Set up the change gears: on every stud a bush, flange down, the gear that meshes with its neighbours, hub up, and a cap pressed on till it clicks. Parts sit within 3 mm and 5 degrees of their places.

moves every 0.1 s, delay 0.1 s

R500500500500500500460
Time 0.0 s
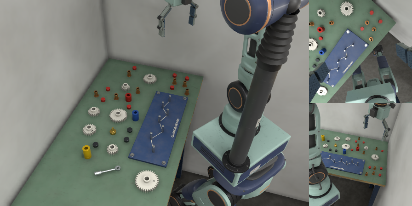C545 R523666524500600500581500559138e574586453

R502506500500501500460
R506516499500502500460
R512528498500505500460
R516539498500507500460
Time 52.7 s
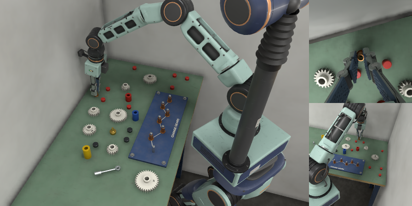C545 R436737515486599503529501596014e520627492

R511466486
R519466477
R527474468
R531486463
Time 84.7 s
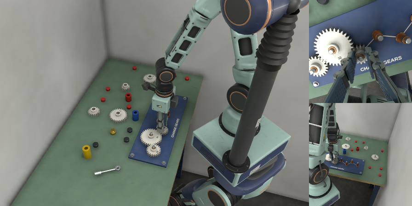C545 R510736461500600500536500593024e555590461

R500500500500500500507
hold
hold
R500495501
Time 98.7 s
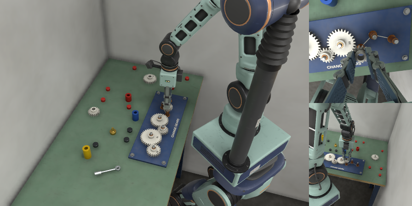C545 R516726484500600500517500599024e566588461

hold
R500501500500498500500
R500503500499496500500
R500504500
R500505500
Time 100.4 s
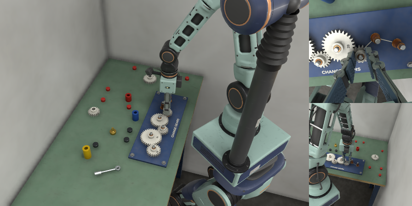C545 R516734484500600499514501599024e562591469

R500505500
hold
R500500500
hold
hold
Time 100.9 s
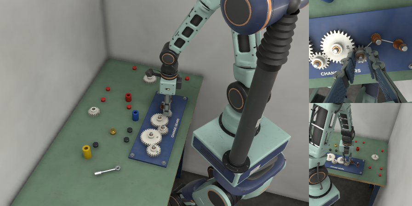C545 R516736484500600499514501599024e560592470

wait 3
R500500500500500500510
R500500500500500500507
hold
hold
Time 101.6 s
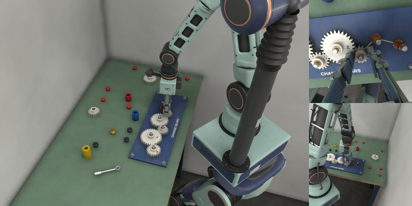C545 R516736484500600499514501599031e560592470

R500499501
R499492503
R498482506500500500509
R494477519500501500500
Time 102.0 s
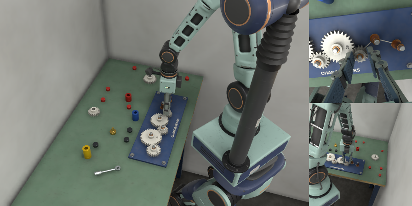C545 R515733485500600499514501599031e561591469

R489478535501502500500
R485486546500503500500
R484493549500503500500
R484498550500503500500
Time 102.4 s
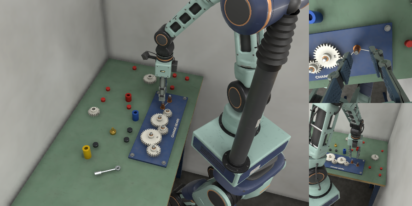C545 R510725500500600499517501599040e564591471

R484500550501504500500
R484501549501504500500
R484500550501503500500
R484500550501503500500
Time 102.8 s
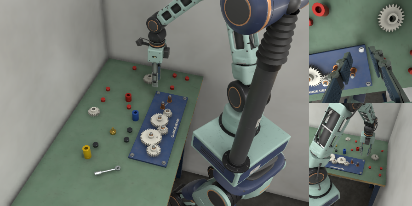C545 R502725525500600499522501597040e558599488

R484501549501503501500
R487503539501503501500
R491505528502503500500
R494505517502502500500
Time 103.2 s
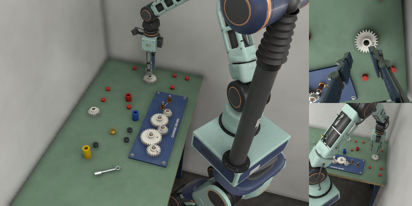C545 R497726541500600499527501596040e555606496

R496506509
hold
hold
hold
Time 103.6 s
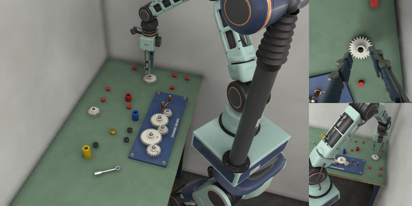C545 R496728545500600500528500596040e553609499

R500500500500501500500
R500501500
R500506500
R500512500
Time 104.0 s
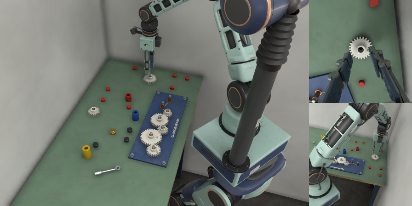C545 R496729545500600500529500596040e553609499

R500519500499500500500
R500523500
R500521500
R500513500
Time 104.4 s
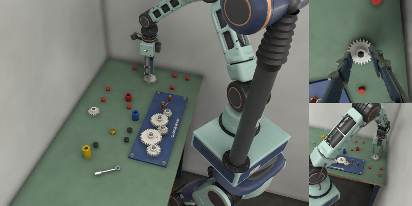C545 R496737545500600499529501596040e551612502

R500506500
hold
hold
R500500500500500500460
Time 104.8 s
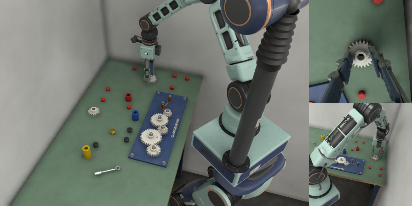C545 R496739545500600499529501596040e550614503

hold
hold
hold
hold
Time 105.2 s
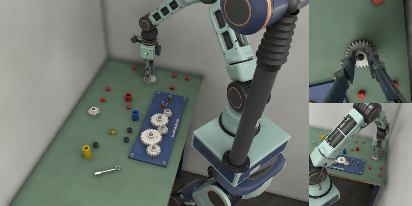C545 R496739545500600499529501596024e550614503

hold
R500487499
R501474496
R505465484500501500500
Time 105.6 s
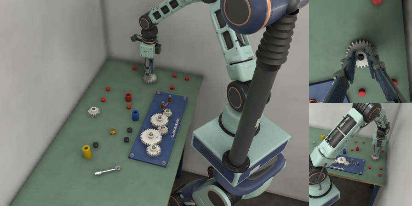C545 R496736544500600499529501596024e551613503

R509465470e518472472
R513473458500502500500e518471467
R516483450e515474465
R516493446499502499500
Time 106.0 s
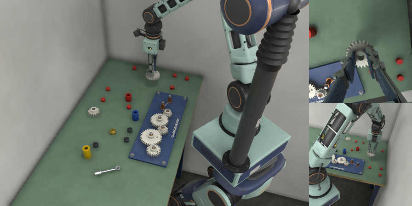C545 R501723530499600500531500595024e557602491

R516498446499502499500
R516500446499502500500
R515501448499502500500
R513505458
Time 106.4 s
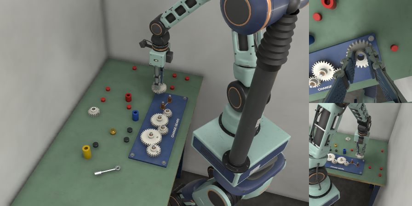C545 R508722506499600500533500594024e562593475

R509509470499501499500
R504510483
R501508493
R501505498
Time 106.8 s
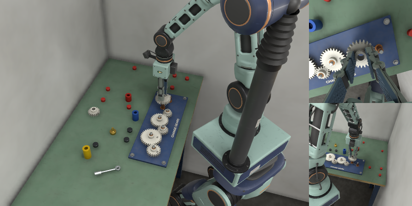C545 R511725495500600500535500594024e563590468

hold
hold
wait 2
R500502501
R500504501
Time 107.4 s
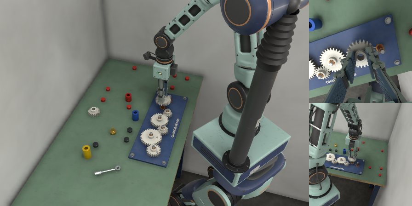C545 R511727495500600499535500594024e563591469

R499505500
R500505499
R500506500
R500506500
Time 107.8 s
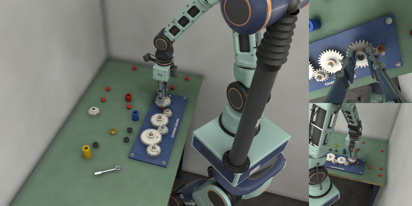C545 R511729495500600499535500594024e562591470

R500505500
R500505500
R500506500
R500506500
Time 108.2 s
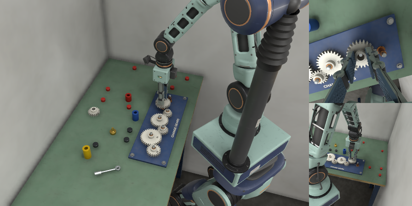C545 R511732495500600499535501594024e560592473

R500505500
R500505500
R500505500
R500506500
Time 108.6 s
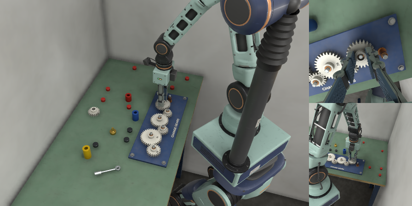C545 R511734495500600499535501594024e559593474

R500506500
R500506500
R500504500
R500502500
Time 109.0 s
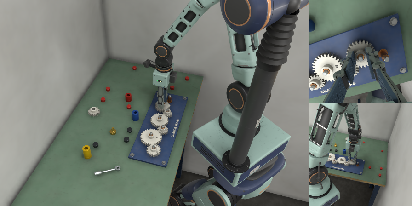C545 R511736495500600499535501594024e557594476

hold
hold
R500501500500500501510
R500501500500500501507
hold
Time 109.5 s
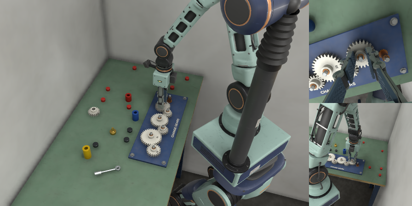C545 R511736495499600499535501594031e557594476

hold
R500496500
R499486500
R493477500500500500509
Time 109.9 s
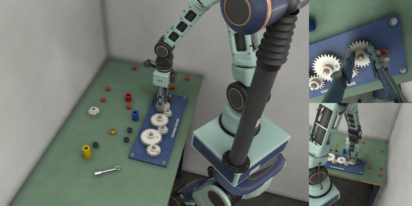C545 R511735495499600499535501594031e558594475

R478476498
R462480497
R452489496500499499500
R447496495500498500500
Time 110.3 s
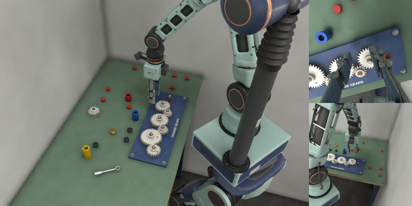C545 R499726494500600499535501594040e558593472

R446500495
R447500495500499501500
R446500495500499500500
R446501496500498500500
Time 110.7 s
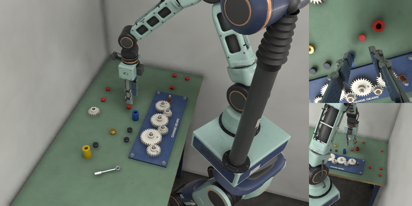C545 R476725492500600499532501595040e545599478

R447501495
R446500495500499502500
R447500495500499502500e468527505
R452502496500498501500e469528503
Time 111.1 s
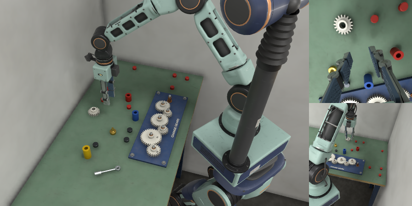C545 R452725490500600499531501595040e530610481

R462504497e475524500
R473505497501499501500e482518499
R485505499
R493505500
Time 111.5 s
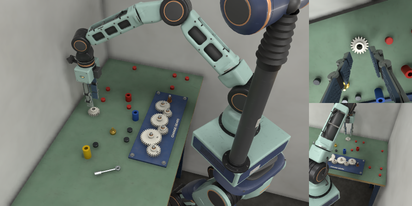C545 R437727489500600499529501596040e518621482

hold
hold
hold
R501507500
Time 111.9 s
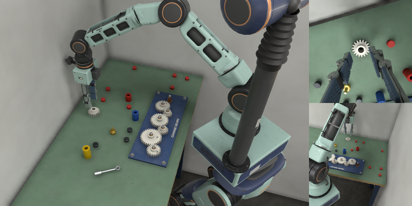C545 R436728489500600499529501596040e517622482

R500514500
R500521500
R500523500
R501519500
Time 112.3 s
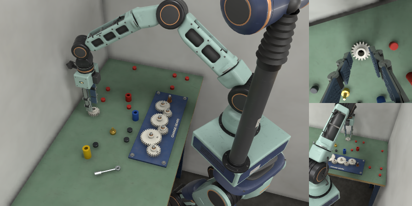C545 R436735489500600499529501596040e515625482

R500511500
R500505500
hold
hold
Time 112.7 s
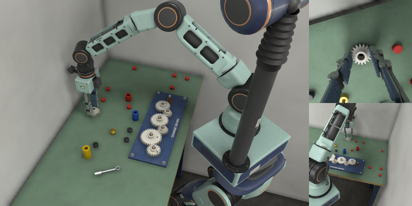C545 R436739489500600499529501596040e514627483

R500499500500499500460
hold
hold
hold
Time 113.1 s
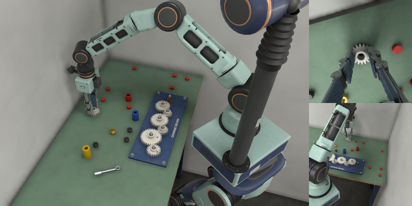C545 R437739488500600499528501596026e514627483

hold
hold
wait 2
R500489500
R503476501
